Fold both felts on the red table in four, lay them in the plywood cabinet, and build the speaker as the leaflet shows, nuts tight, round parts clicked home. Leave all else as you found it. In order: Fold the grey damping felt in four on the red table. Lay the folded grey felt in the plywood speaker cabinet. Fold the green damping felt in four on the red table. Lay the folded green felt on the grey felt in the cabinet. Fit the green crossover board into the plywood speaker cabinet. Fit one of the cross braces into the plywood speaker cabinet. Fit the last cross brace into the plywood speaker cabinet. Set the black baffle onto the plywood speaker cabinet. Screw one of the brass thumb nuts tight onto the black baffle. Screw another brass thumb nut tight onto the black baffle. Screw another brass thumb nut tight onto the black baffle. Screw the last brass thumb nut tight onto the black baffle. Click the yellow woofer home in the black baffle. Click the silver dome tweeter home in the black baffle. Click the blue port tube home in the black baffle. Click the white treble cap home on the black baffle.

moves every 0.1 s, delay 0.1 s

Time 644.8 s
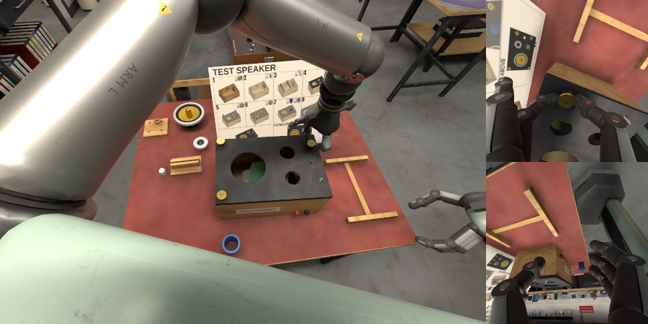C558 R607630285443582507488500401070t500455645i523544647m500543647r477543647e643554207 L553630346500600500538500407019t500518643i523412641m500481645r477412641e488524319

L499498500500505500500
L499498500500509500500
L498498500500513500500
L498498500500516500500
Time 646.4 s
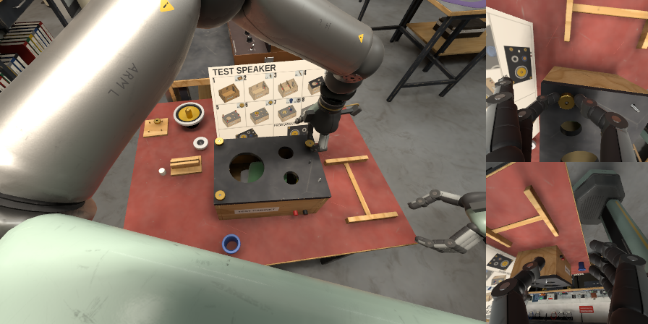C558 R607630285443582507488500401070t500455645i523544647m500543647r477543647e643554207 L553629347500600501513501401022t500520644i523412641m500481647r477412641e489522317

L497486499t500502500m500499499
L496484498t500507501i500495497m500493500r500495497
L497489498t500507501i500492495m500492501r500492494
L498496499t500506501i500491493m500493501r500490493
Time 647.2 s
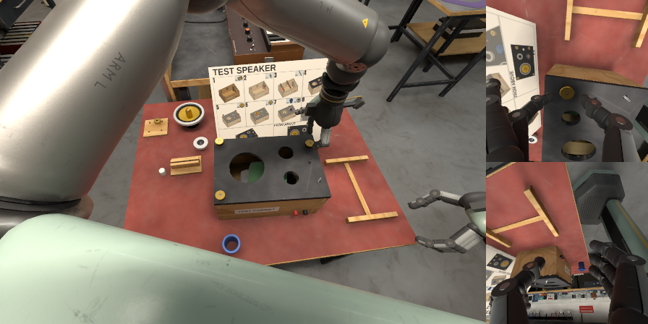C558 R607630285443582507488500401070t500455645i523544647m500543647r477543647e643554207 L552623347500600500513500401038t500528645i523400631m500473646r477402633e487518317

L484490499500492500500
L475486499500487500500r500498498
L468484499500483500500e470491511
L466488498500482500500
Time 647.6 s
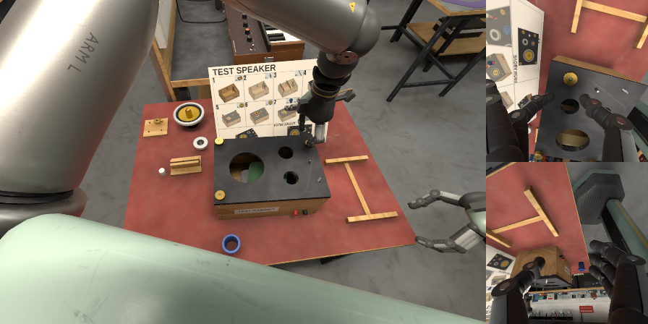C558 R607630285443582507488500401070t500455645i523544647m500543647r477543647e643554207 L544619347500600500527500404038t500529645i523397629m500473646r477398630e481514319

L466493499500482500500r500498498
L466497499500482500500
L466499499500482500500
L465499499500482500500
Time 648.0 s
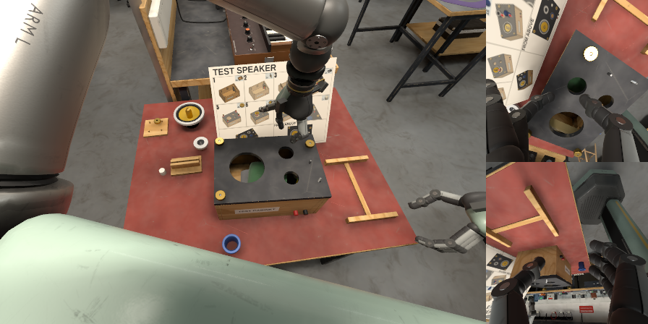C558 R607630285443582507488500401070t500455645i523544647m500543647r477543647e643554207 L530616346500600501553500415038t500529645i523397629m500473646r477399631e466511323

L465499499500482500500
L465499499500482500500
L465499499500482500500
L465499499499482500500
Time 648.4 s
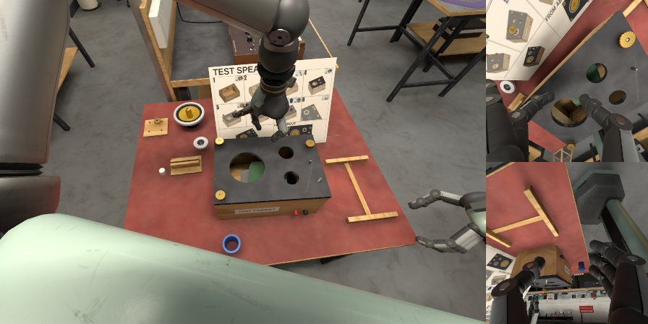C558 R607630285443582507488500401070t500455645i523544647m500543647r477543647e643554207 L515616347500600501574500433038t500529645i523397629m500473646r477399631e452511326

L465500500500481500500
L465500500500481500500
L465499500500482500500
L465499501500483500500
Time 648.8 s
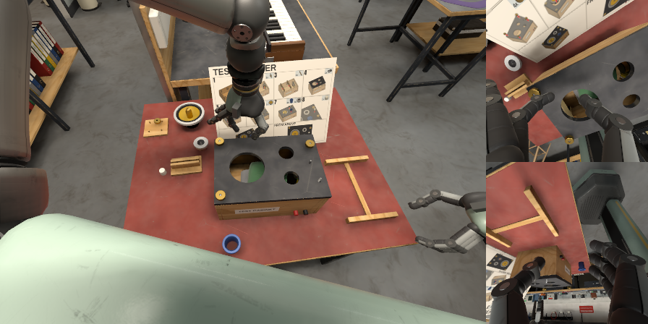C558 R607630285443582507488500401070t500455645i523544647m500543647r477543647e643554207 L501616347500600500590500456038t500529645i523397629m500473646r477399631e437512327

L465499501500482501500e473500495
L467499501500482501500e475501495
L467499502500482500500e473503494
L466500504500482500500e473504494
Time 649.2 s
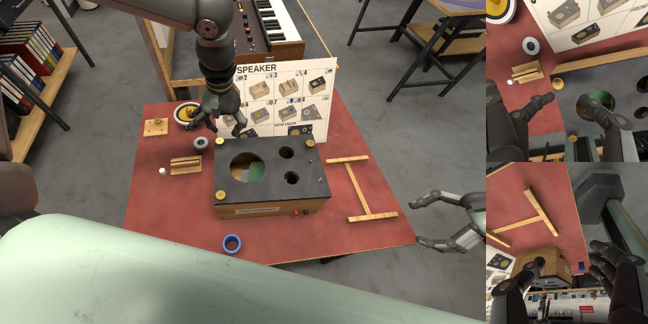C558 R607630285443582507488500401070t500455645i523544647m500543647r477543647e643554207 L486616348500600500598500482038t500529645i523397629m500473646r477399631e424513325

L465501507500482500500e474505494
L464503510500482500500
L463504513500481500500
L462505516500482500500
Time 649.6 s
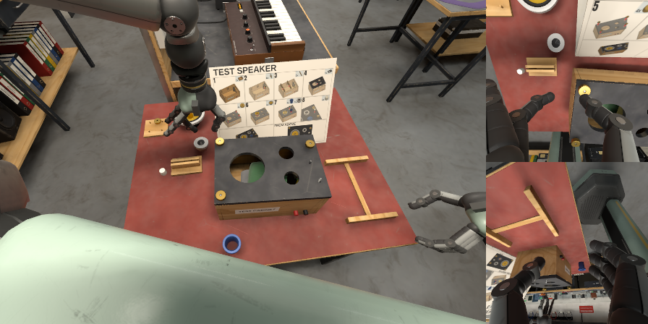C558 R608630285443582507488500401070t500455645i523544647m500543647r477543647e644554207 L471617352500600500599500510038t500529645i523397629m500473646r477399631e411515322

L463507518500482500500
L463508520501482501500e481518497
L462509523501482501500
L464510524500482500500
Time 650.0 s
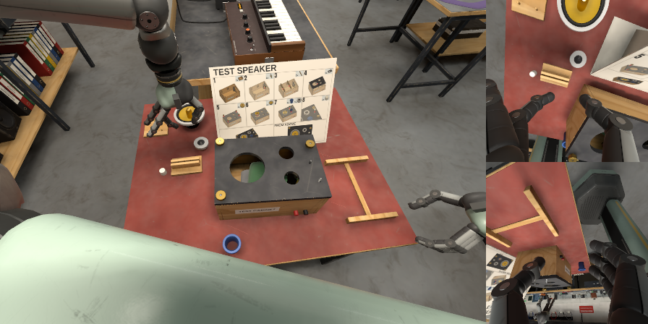C558 R608630285443582507488500401070t500455645i523544647m500543647r477543647e644554207 L455621361500600500593500537038t500529645i523397629m500473646r477399631e401521319

L465511525500482500500
L466512525500482501500
L468512525501482501500
L470513524501482500500
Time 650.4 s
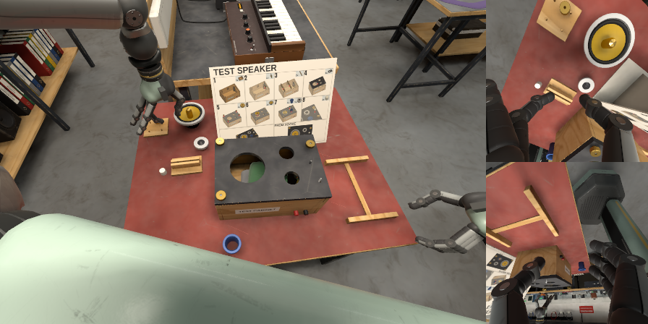C558 R608630285443582507488500401070t500455645i523544647m500543647r477543647e644554207 L440626372500600499579501561038t500529645i523397629m500473646r477399631e397527319

L472513523501482500500
L474513522501482500500e503518507
L477514521501482500500
L480515519501482500500
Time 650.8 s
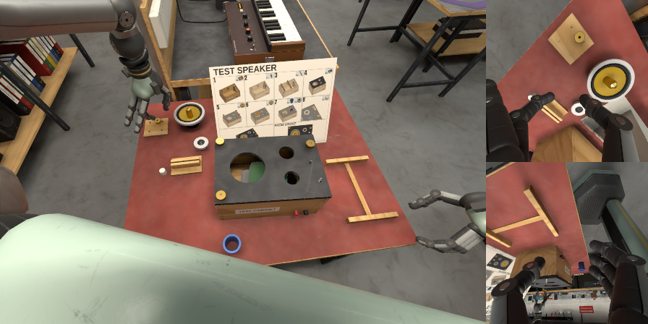C558 R608630285443582507488500401070t500455645i523544647m500543647r477543647e644554207 L428632383500600500559500581038t500529645i523397629m500473646r477399631e397533321

L482516518501482501500
L483519517500481501500
L484521517500481500500
L486523517501482500500
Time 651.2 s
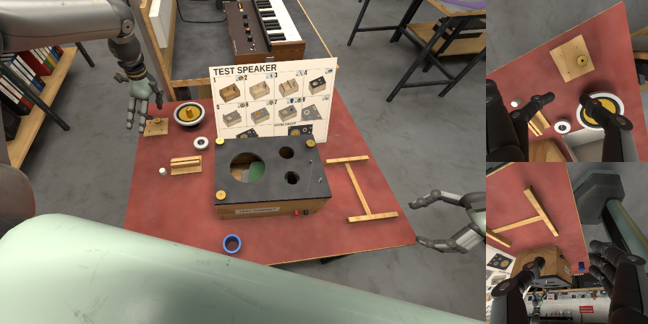C558 R608630285443582507488500401070t500455645i523544647m500543647r477543647e644554207 L420640391500600499534501594038t500529645i523397629m500473646r477399631e400539324

L487525516501483500500e516526511
L488526515501482500500e521530512
Re500499503 L489527515501482501500e525529512
L492523512501486501500
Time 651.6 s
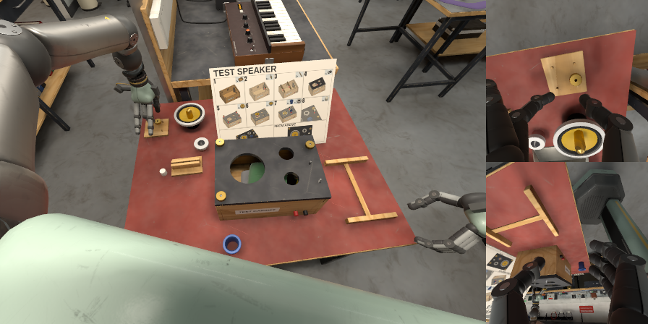C558 R608632285443582507488500401070t500455645i523544647m500543647r477543647e644554207 L415653398500600500507500600038t500529645i523397629m500473646r477399631e407552329

L495516508501490500500
L498505504
hold
L499499499500500500500
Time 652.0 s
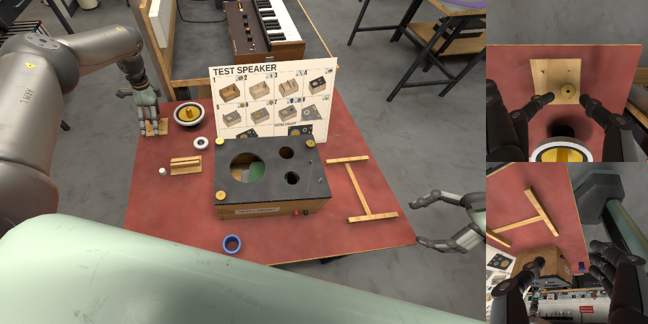C558 R608630285443582507488500401070t500455645i523544647m500543647r477543647e644554207 L413657402500600500495500600038t500529645i523397629m500473646r477399631e414558331

hold
hold
hold
hold
L498501499
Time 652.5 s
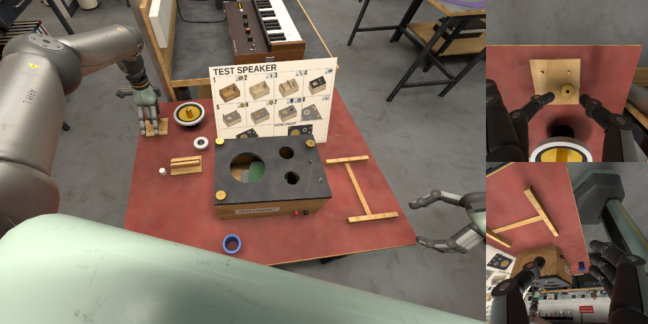C558 R608630285443582507488500401070t500455645i523544647m500543647r477543647e644554207 L413657402500600500495500600038t500529645i523397629m500473646r477399631e415558332

L497504500
L497509500
L498511500
L499509499
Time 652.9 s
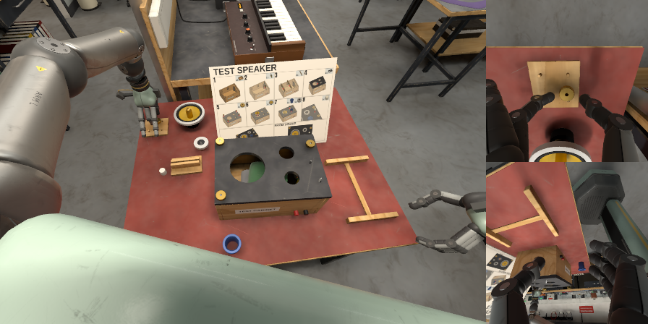C558 R608630285443582507488500401070t500455645i523544647m500543647r477543647e644554207 L412660403500600500495500600038t500529645i523397629m500473646r477399631e417560332

L499506498
L500503498
hold
hold
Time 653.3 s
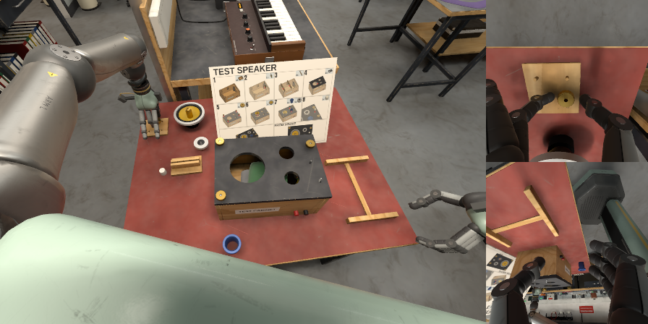C558 R608630285443582507488500401070t500455645i523544647m500543647r477543647e644554207 L412663403500600500495500600038t500529645i523397629m500473646r477399631e419563332

hold
L499499498t500497500m500503500r500498498
Lt500493500m500507500
Lt500490500m500510500
Lt500495500m500504500
Lt500494498i500501501m500509497r500499499
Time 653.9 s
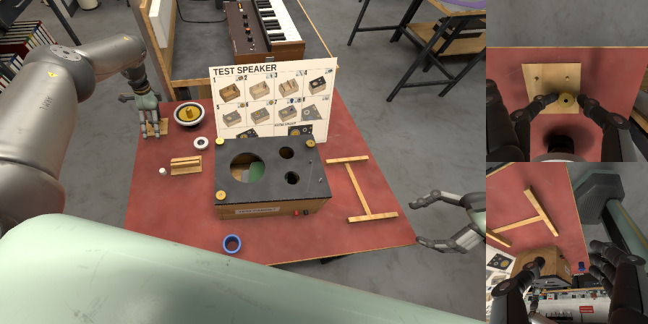C558 R608630285443582507488500401070t500455645i523544647m500543647r477543647e644554207 L412663403500600500495500600028t500524645i523397629m500478647r477400631e419563332

Lt500487495i500504503m500520492r500501501
Lt500480492i500507506m500530486r500504503
Lt500480492i500506505m500529486r500506505
Lt500480492i500506505m500529486r500507505
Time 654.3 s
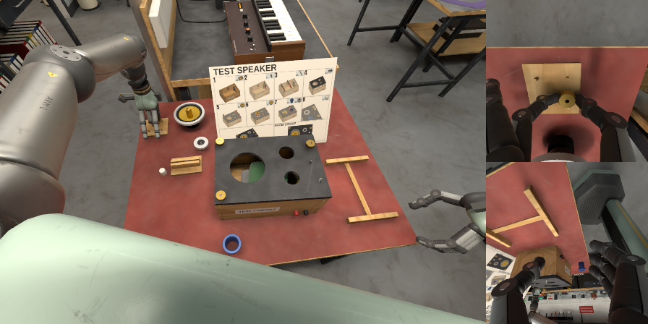C558 R608630285443582507488500401070t500455645i523544647m500543647r477543647e644554207 L412663403500600500495500600021t500521644i523401632m500482646r477402633e419563332

Li500506505r500507505
Li500506504r500506504
Lr500506504
Li500504502r500505503
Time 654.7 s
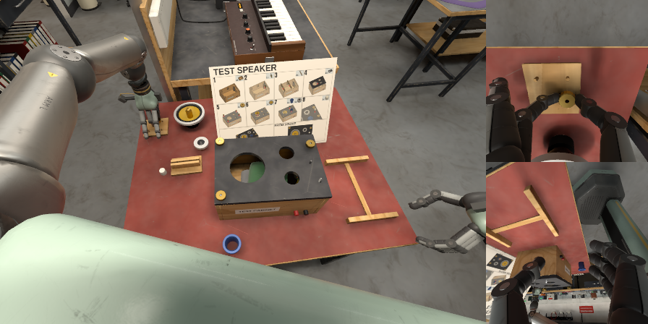C558 R608630285443582507488500401070t500455645i523544647m500543647r477543647e644554207 L412663403500600500495500600020t500520644i523409638m500482646r477410639e419563332

L500497498i500505503
L500495498i500506503r500502501
L499492498i500506503r500503501
L499490499
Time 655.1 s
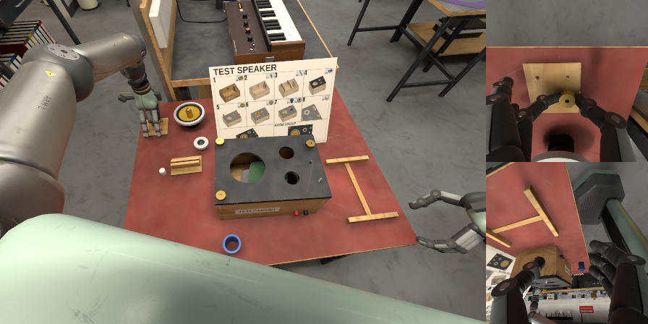C558 R608630285443582507488500401070t500455645i523544647m500543647r477543647e644554207 L412662402500600500495500600020t500520644i523415642m500482646r477415642e418562332

L500488499i500505502r500503501
L500487498r500504502
L499484498
L499480498
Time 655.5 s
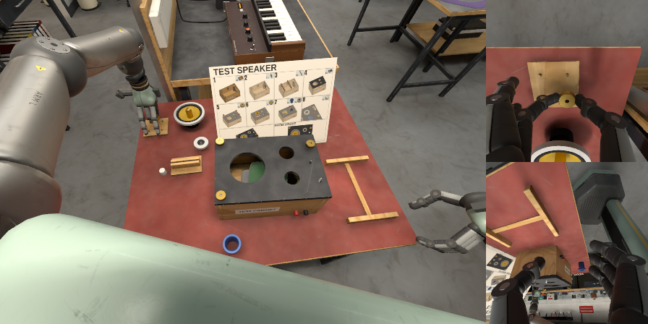C558 R608630285443582507488500401070t500455645i523544647m500543647r477543647e644554207 L412658403500600500495500600020t500520644i523421644m500482646r477419644e416559332

L500483498
L500491498
L500498498
hold
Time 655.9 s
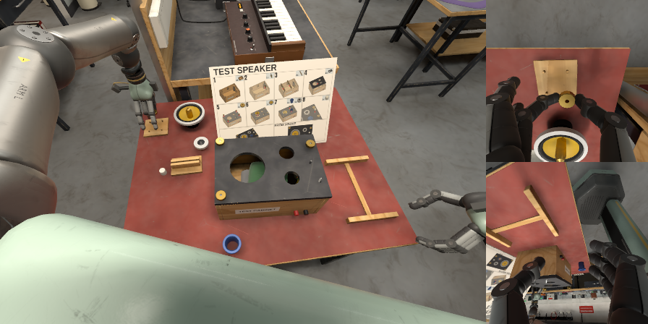C558 R608630285443582507488500401070t500455645i523544647m500543647r477543647e644554207 L412652403500600500495500600020t500520644i523421644m500482646r477421645e414555332

hold
L503492493500496500500
L507484488500491500500
L512475483500487500500
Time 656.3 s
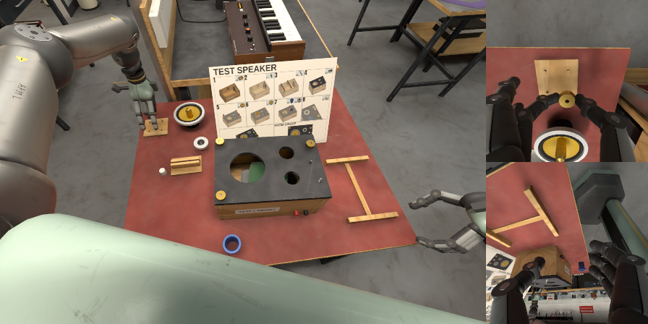C558 R608630284443582507488500401070t500455645i523544647m500543647r477543647e644554206 L413651401500600500492500600020t500520644i523421644m500482646r477421645e413554331

L517470478500483500500
L520469476501482500500
L521471476500482500500e485480490
L523474477500481500500e492478493
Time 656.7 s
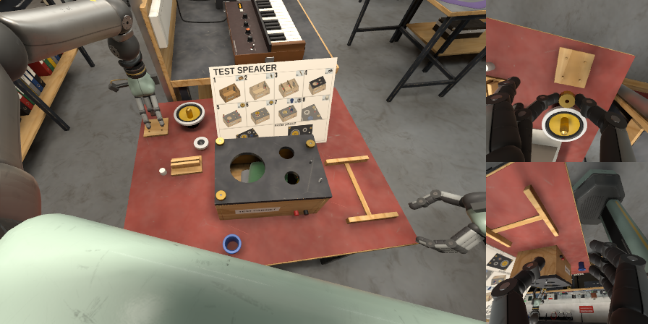C558 R608630285443582507488500401070t500455645i523544647m500543647r477543647e644554207 L420639394500600501469499595020t500520644i523421644m500482646r477421645e401546325

L524477477500481500500e494482494
L525481475499482500500e497483495
L526484474499483499500e499484496
L529486474500483499500e501484497
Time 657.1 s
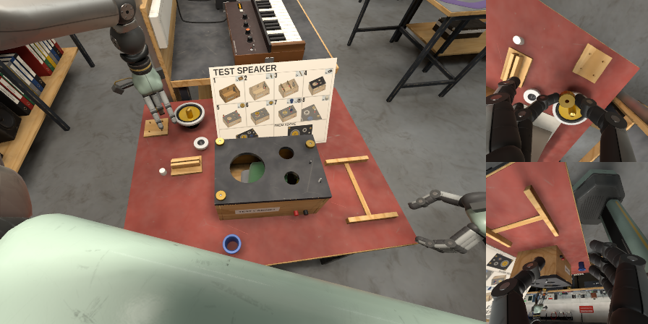C558 R608630285443582507488500401070t500455645i523544647m500543647r477543647e644554207 L430629384499600500444499583020t500520644i523421644m500482646r477421645e397537322

L531486474500483500500e503487499
L533487474500483500500e507487501
L535488473500484499500e509487502
L536488473500484499500e511488503
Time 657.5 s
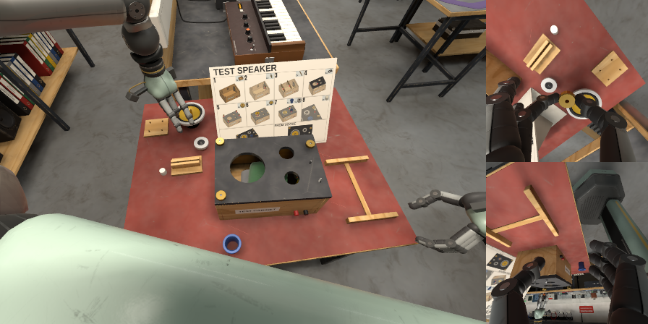C558 R608630285443582507488500401070t500455645i523544647m500543647r477543647e644554207 L444623372499600500425499566020t500520644i523421644m500482646r477421645e397531320

L538489473500484499500e516485505
L539490473499484500500e519487507
L539490472499483500500e520491508
L540492473500483499500e523489507
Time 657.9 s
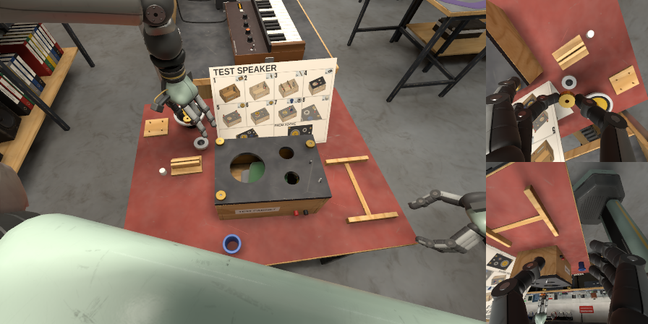C558 R608630285443582507488500401070t500455645i523544647m500543647r477543647e644554207 L461619361500600500411500546020t500520644i523421644m500482646r477421645e403525322

L541493474500483499500e527485507
L540494474500484500500e530489509
L540495475500484500500e530495510
L541497477500483499500e531499510
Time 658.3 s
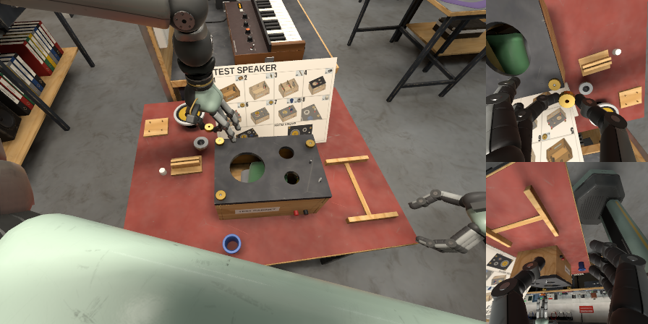C558 R608630285443582507488500401070t500455645i523544647m500543647r477543647e644554207 L479616349499600500403499523020t500520644i523421644m500482646r477421645e414520325

L540497478500483499500e533500509
L539498478500483499500e535499508
L539500479500482499500e538492504
L540501480500481499500e541493502
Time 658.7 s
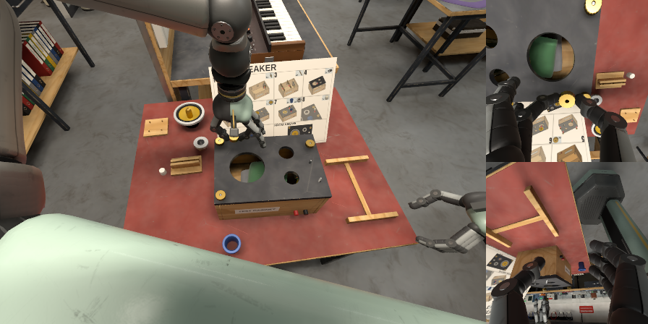C558 R607630285443582507488500401070t500455645i523544647m500543647r477543647e643554207 L497615340500600500400500498020t500520644i523421644m500482646r477421645e428519329

L540501480500481500500e540500503
L540502480500481500500e540505503
L540502482500482499500e539508502
L540503482500482499500e540509500
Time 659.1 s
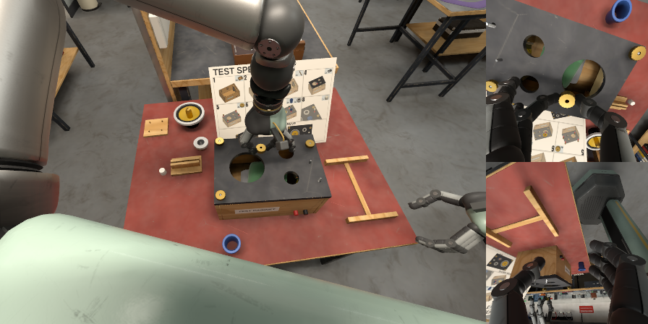C558 R607630285443582507488500401070t500455645i523544647m500543647r477543647e643554207 L515616331499600500405499470020t500520644i523421644m500482646r477421645e446518330

L541504482501482499500e542509497
L542506482501481499500e544511495
L542506483500481499500e543512493
L542507484500482499500e544513490
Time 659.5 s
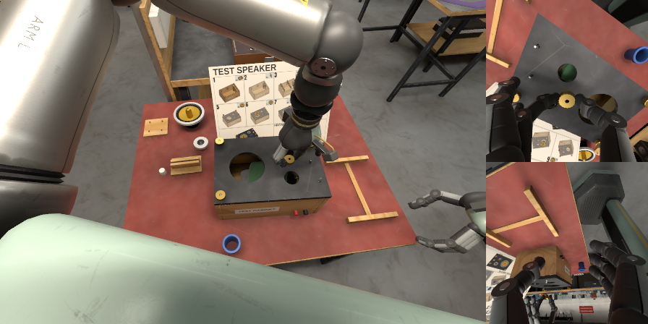C558 R607630285443582507488500401070t500455645i523544647m500543647r477543647e643554207 L533618323500600500417500445020t500520644i523421644m500482646r477421645e464521329

L541508485500483500500e542513488
L533506488500486499500
L524504491501489499500
L511502495
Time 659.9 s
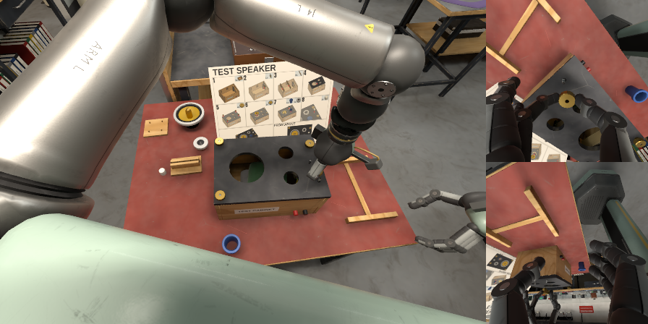C558 R607630285443582507488500401070t500455645i523544647m500543647r477543647e643554207 L551621317500600499433499425020t500520644i523421644m500482646r477421645e481527324

hold
hold
hold
hold
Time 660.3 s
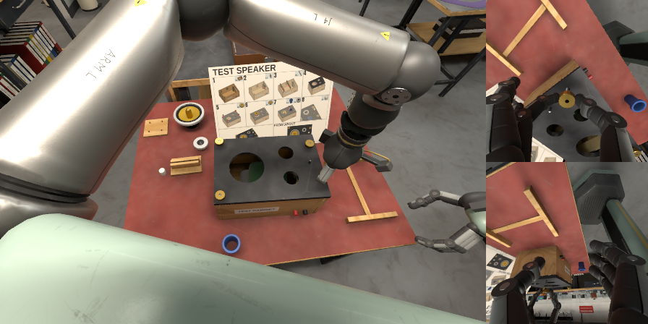C558 R607630285443582507488500401070t500455645i523544647m500543647r477543647e643554207 L554622316500600500437500422020t500520644i523421644m500482646r477421645e484528323

L498499500
hold
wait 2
L498502500
L497505500
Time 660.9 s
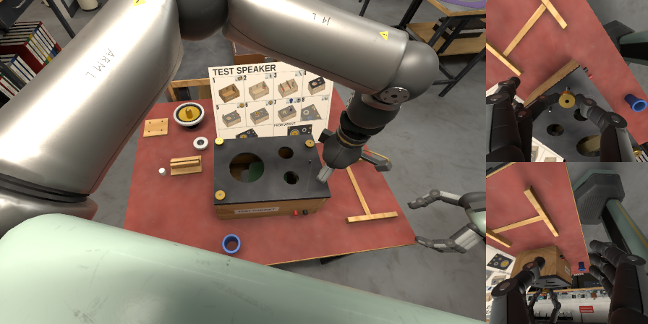C558 R607630285443582507488500401070t500455645i523544647m500543647r477543647e643554207 L554622316500600500437500422020t500520644i523421644m500482646r477421645e484528323

L497506500
L498506499
L499505499
L499504498
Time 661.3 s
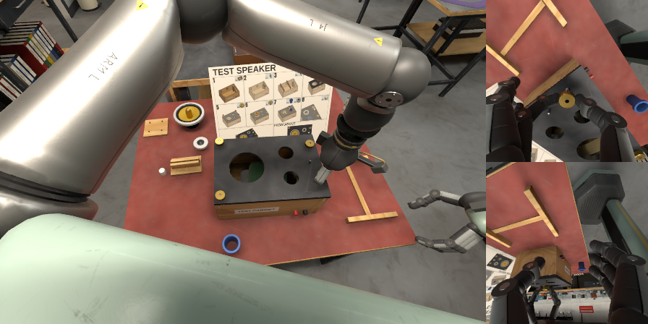C558 R607630285443582507488500401070t500455645i523544647m500543647r477543647e643554207 L553625317500600500437500422020t500520644i523421644m500482646r477421645e484530324

L499503499
L499503499
L499502499
L498501499t500480491i500501501m500528487r500501500
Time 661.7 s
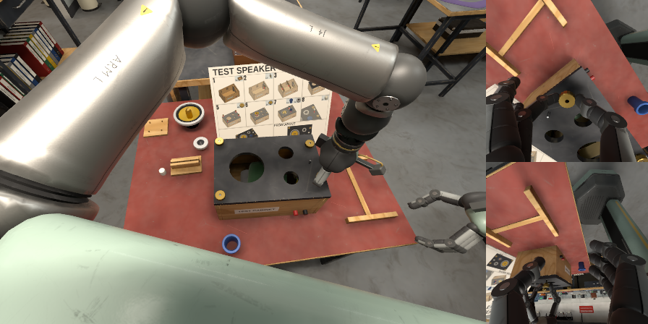C558 R607630285443582507488500401070t500455645i523544647m500543647r477543647e643554207 L554627317500600500437500422020t500520644i523421644m500482646r477421645e484531324

L498500499
hold
hold
L499501499
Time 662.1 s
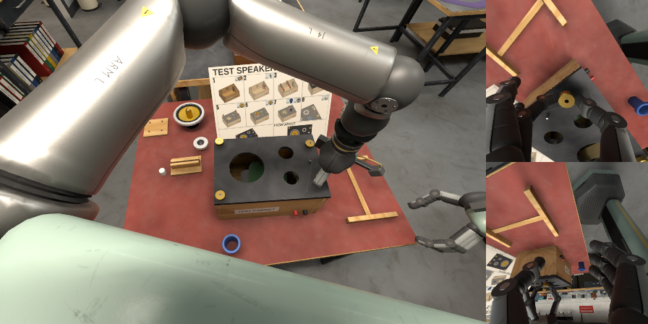C558 R607630285443582507488500401070t500455645i523544647m500543647r477543647e643554207 L553628317500600500437500422020t500520644i523422645m500482646r477422645e484531324

L499502499
L499502499
L499502499
L499502499
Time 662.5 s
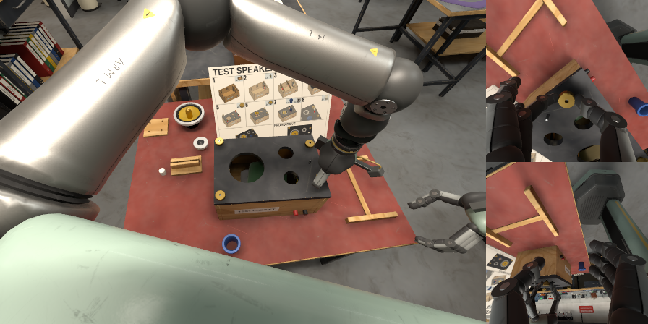C558 R607630285443582507488500401070t500455645i523544647m500543647r477543647e643554207 L554629317500600500437500422020t500520644i523422645m500481646r477422645e484532324

L499501500
hold
hold
L499501499500510500500
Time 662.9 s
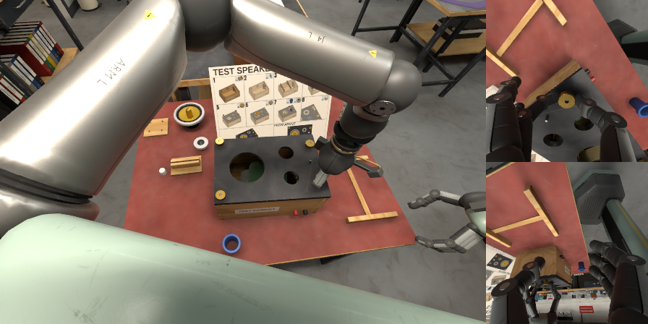C558 R607630285443582507488500401070t500455645i523544647m500543647r477543647e643554208 L554629317500600500437500422020t500520644i523422645m500482646r477422645e485532324

L498501499500523500500e503493496
L498501499499537500500
L498501499499547501500
L498501499500550501500e506486492
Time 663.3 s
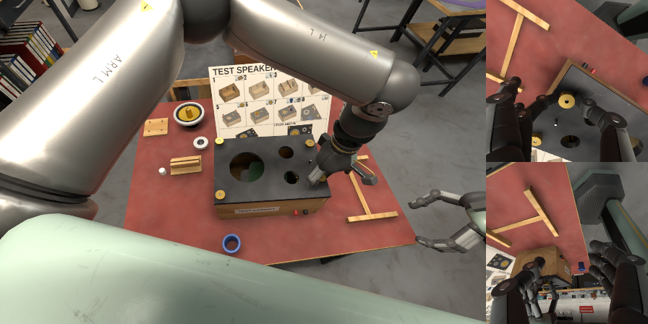C558 R607630285443582507488500401070t500455645i523544647m500543647r477543647e643554207 L553629317500600500411500454020t500520644i523422645m500482646r477422645e485529323

L498501498500552500500
L498501498500552500500
L498501498499553500500e506485490
L497501498499552501500
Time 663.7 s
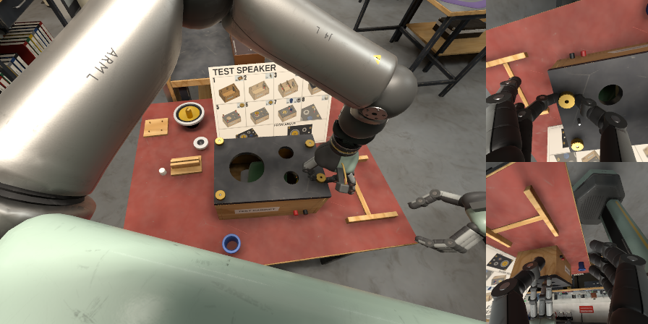C558 R607630285443582507488500401070t500455645i523544647m500543647r477543647e643554207 L553629316500600500404500528020t500520644i523422645m500482646r477422645e486523320

L497501498500552501500
L497501499500552500500e505494494
L497501499500553500500e502500499
L497501499500553501500e503502499
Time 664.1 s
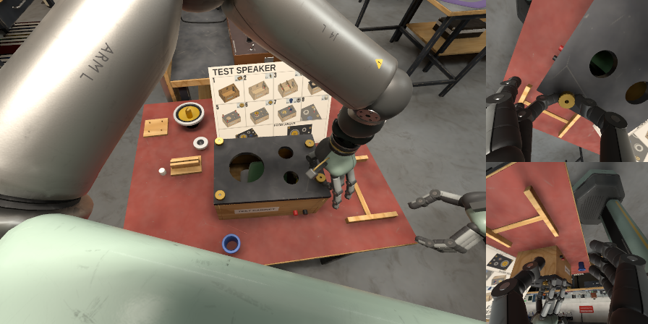C558 R607630285443582507488500401070t500455645i523544647m500543647r477543647e643554207 L553629317500600500451500587020t500520644i523422645m500482646r477422645e487517316

L497501499500552501500e503502499
L497501499500552501500e503500498
L497501499500552501500e502501499
L496501499500552500500e501504501
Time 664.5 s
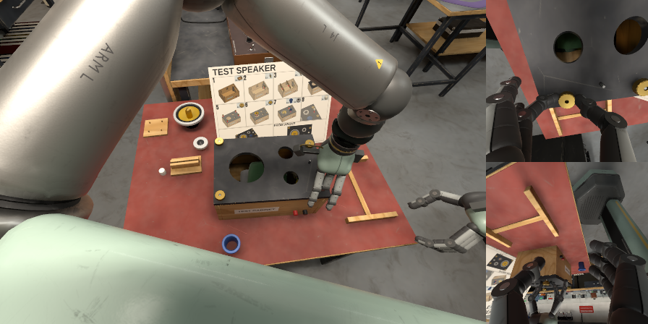C558 R607630285443582507488500401070t500455645i523544647m500543647r477543647e643554207 L553629317500600500527500596020t500520644i523422645m500482646r477422645e487517316

L496501499499552500500e501502500
L497501499500553501500e503501499
L497501499500552501500e503502499
L497501499500553500500e502502500
